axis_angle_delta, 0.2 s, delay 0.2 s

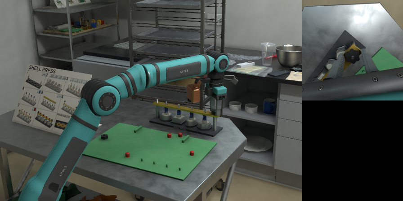R 973 -17 108, 0 0 -100, -23 -97 0, 41. Camera -188 -1311 799, 50 79 -35, 84 -55 -3

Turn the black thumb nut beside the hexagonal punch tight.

position: 0.0 0.0 0.1; rotation: -0.09 0.10 -0.99 1.9; gripper: 0.1
